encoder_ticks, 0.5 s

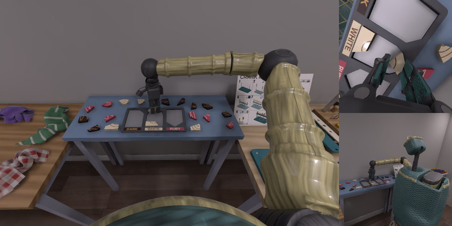R joints 102 40 78 108 -83 -83 -22, 711 -105 50, 0 0 -100, 100 -2 0, 37. Torso joints 573. Head -16 44. Camera 130 -23 566, 69 -20 -69, -28 -96 0
3203,2501,2931,3271,1103,1108,1794,37,573,1865,2545

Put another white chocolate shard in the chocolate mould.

3200,2499,2926,3271,1099,1115,1795,34,573,1865,2545
